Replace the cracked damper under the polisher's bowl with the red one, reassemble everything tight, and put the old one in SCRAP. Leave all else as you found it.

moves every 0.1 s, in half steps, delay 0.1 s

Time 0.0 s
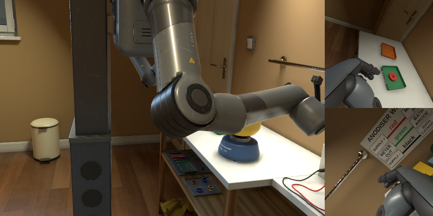C514 R619551458513511599598513486096t517487622i529606624m506607625r482607621e509533374 L534567563584554506528467410096t517513622i529394624m506393625r482393621e451494592

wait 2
Rr501490501
Rr504458495
Rr505437468
Rr504448448
Rr501476454
Rr500496476
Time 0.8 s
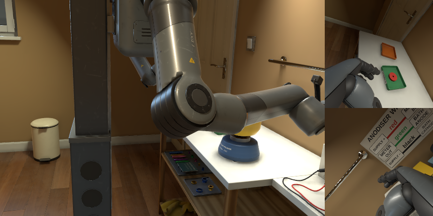C514 R619551458513511599598513486096t517487622i529606624m506607625r487541582e509533374 L534567563584554506528467410096t517513622i529394624m506393625r482393621e451494592

Rr500500492
hold
Lm500502500
Lm500519499r501511502
Lm500544486r504542495
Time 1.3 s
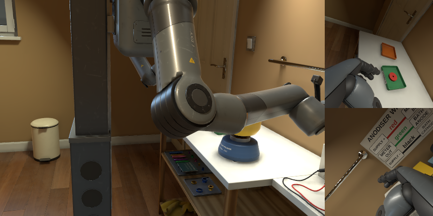C514 R619551458513511599598513486096t517487622i529606624m506607625r487540567e509533374 L534567563584554506528467410096t517513622i529394624m506395625r482393621e451494592

Li500501500m500555464r505563468
Lm500542457r504552450
Lm500519469r501525456
Lm500505486
Lm500502493r500501493
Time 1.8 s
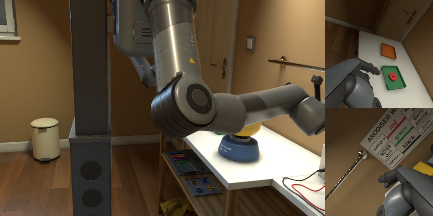C514 R619551458513511599598513486096t517487622i529606624m506607625r487540567e509533374 L534567563584554506528467410071t517513622i529395624m506456580r487461572e451494592

Rt500501500 Li500501501m500500495r500499495
R497502505499500494500t500506502i499494501m500494500 L501502498495500497500t500494502i499511502
R491504513499500487500t500511502i499489501m500488500 L504506498486498493500t500489502i498516502
R487504530498494482500t500514502i499489501m500488500 L506512499470496487500t500488501i499514500
R487506544493484478500t500511500i499488500m500488500e598420439 L508518498454494483500t500488500i499509499
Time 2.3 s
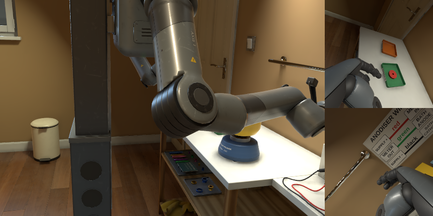C514 R617551460513510599599507486086t517495624i528597625m506599625r487540567e509532374 L535568562586551503527459413057t517505624i528408626m506456575r487460567e451493592

R489506541487474484500t500509499i499488500m500488500e632384438 L509526494441492484500t500490500i499509500
R492504529478462497500t500508499i499490500m500489500e632370459 L507532490432488490500t500488500i500505500
R491498520471458507500t500505500i500496500m500495500e615374481 L501534488430486496500t500495500i500505500
R489496512465466515500t500503500e584392494 L497530491438488501500t500497500
R486496510463476518500t500515499i499493499m500494499r500500498e567400502 L494526491447488507500t500498500
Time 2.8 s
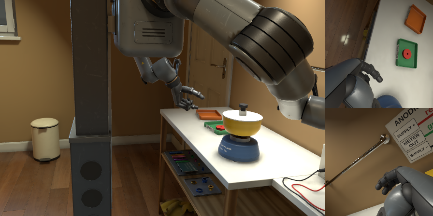C514 R613553469484528595599502516059t517508624i527584625m506584625r487540567e539505362 L537576559591539487529416454037t517491624i527418625m506456575r487460567e452481595

R483498515459480518500t500503500i500499500m500498500r500500499e563398511 L494524491449486511500t500493500i499509500m500500499r500500499
R483498525447486517500t500511499i500494499m500493499r500500499 L497522486438482516500t499500500i500501500m500501500
R483500535435494516500t500495500i500503500m500502500r500500501 L502518482429476519500t500495500i500505500
R481498535428502514500e551448539 L510510478426472520500t500501500i500496500m500500501
R477490530426510510500 L516500477428468521500r500500501
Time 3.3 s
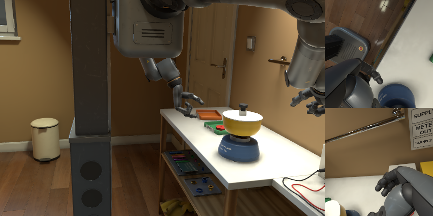C514 R608554474466564569594529519048t517516623i527580624m506580624r487540566e555481366 L536582555589541482544411513030t517487624i526423625m506457575r487460566e455475596

R464486517425518504500 L519492472431464523500
R445486506425524500500 L521490469433462527500i500498500
R429484497430526489500e551484571 L519488465440458531500
R420482493438524477500 L515486464446454540500
R422478493454520468500 L509484462454454549500
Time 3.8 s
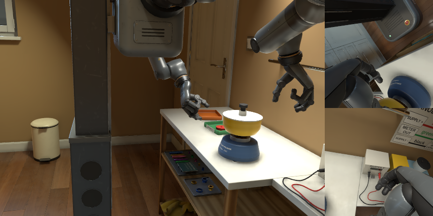C514 R593551474481597515594522475054t517512623i527583624m506583624r487540567e571474385 L541580546581557489541457581034t517488624i527420625m506456575r487460567e466473599

R435478496468514469500e532494566 L507482466461454553500
R458484498481508478500 L507476468466452557500
R478492500492504487500 L506472473472452558500
R490498500 L511468476478452557500
L514464480480452554500
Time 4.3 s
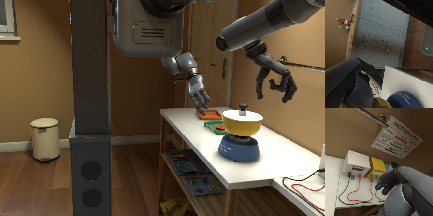C514 R584547473500600500594500466055t517512623i527583624m506583624r487540567e575473395 L542575540551586498512496599034t517488624i527419625m506456575r487460567e476468600

L513460485483450554500
L514458490485448553500
L516456494489444551500
L517454500491436552500
L516454501489430548500
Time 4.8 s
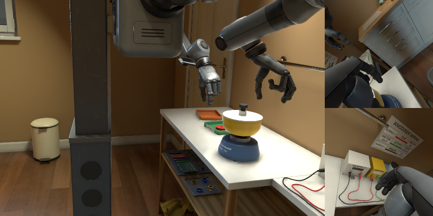C514 R584547473500600500594500466055t517512623i527583624m506583624r487540567e575474395 L545563536501600498455502589034t517488624i527419625m506456575r487460567e487456598

L512456501486426541500e481482496
L507460497481424535500e458500501
L499466494478424529500e444506500
R497500501498500499500 L494468491474426521500e437506496
L492472490470428516500e435502492
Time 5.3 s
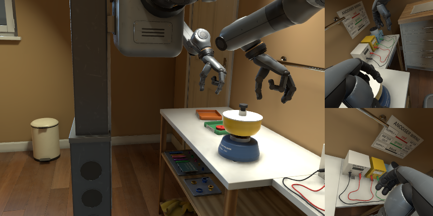C514 R584547473500600500594500466055t517512623i527583624m506583624r487540567e575474395 L546553535480594471409493540034t517488624i527419625m506456575r487460567e475454597

L493474488472436512500e445496489
L494478491477448506500e454494486
L496484495483462503500
L497490498489476502500
L499494497494488501500
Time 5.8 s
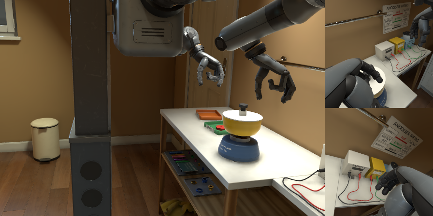C514 R584547473500600500594500466055t517512623i527583624m506583624r487540567e576474396 L545548532492585448400491500034t517488624i527419625m506456575r487460567e465453595

hold
hold
L500498500500500500500
L500498500
L500500500
